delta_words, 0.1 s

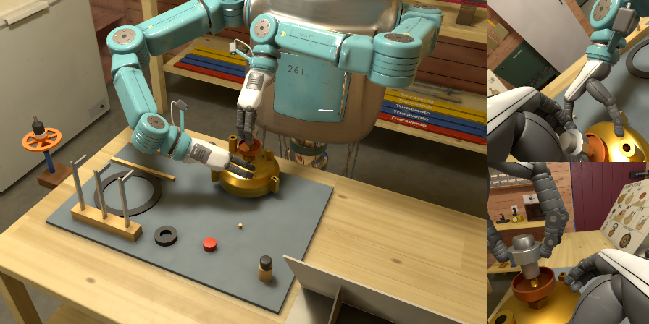R -4 705 851, 56 66 49, 71 -9 -69, 66, tips 16 6 124, 21 87 125, 4 87 125. L 21 626 881, 0 100 0, 27 0 96, 33, tips 16 -21 124, 21 -69 125, 4 -69 126. Base. Camera 792, 1 64 77, 100 -1 0

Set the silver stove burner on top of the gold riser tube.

R down 6 away 1 tipaway 0 close 1t493501500i500500500m498501501 L left 1 near 2 close 15t501488498i500507498m501505499 B500500500
